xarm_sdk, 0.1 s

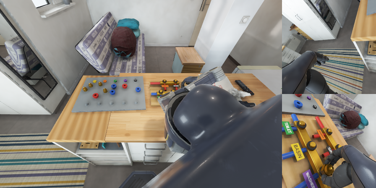R 244 -677 986, 0 0 -100, 98 -21 0, 26, tips 15 26 125, 23 67 125, 6 67 125, -10 40 66, -21 39 60. L 422 328 1065, 0 0 -100, -100 0 0, 96, tips 15 12 123, 21 -106 124, 4 -106 125, -13 -107 122, -28 -104 102. Base. Head -45 48. Camera 88 -57 1550, 47 -47 -74, -71 -71 0
right.set_servo_cartesian([243.9, -676.6, 985.7, -179.8, 0.1, 78.2])
right.set_gripper_position(228)
right.move_thumb(15.4, 26.4, 124.5)
right.move_index(23.4, 66.8, 125.4)
right.move_middle(6.3, 67.4, 125.5)
right.move_ring(-9.8, 40.1, 66.3)
right.move_little(-21.2, 39.2, 59.9)
left.set_servo_cartesian([421.6, 328.3, 1065.4, 179.9, 0.0, -90.0])
left.set_gripper_position(850)
left.move_thumb(15.0, 12.0, 123.1)
left.move_index(21.1, -105.7, 124.2)
left.move_middle(4.0, -106.2, 125.3)
left.move_ring(-12.5, -106.9, 121.5)
left.move_little(-28.1, -104.4, 102.2)
base.move(0.0, 0.0, 0.0)
head.move(-44.9, 48.0)

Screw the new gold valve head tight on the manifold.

right.set_servo_cartesian([244.2, -676.7, 986.8, -179.7, 0.1, 76.7])
right.set_gripper_position(76)
right.move_thumb(16.5, 42.4, 119.5)
right.move_index(22.4, 59.8, 123.4)
right.move_middle(6.3, 60.4, 122.5)
right.move_ring(-9.8, 40.1, 63.2)
right.move_little(-21.2, 39.2, 57.7)
left.set_servo_cartesian([421.7, 328.7, 1065.3, 179.9, 0.0, -90.0])
base.move(-0.3, -0.1, 0.0)
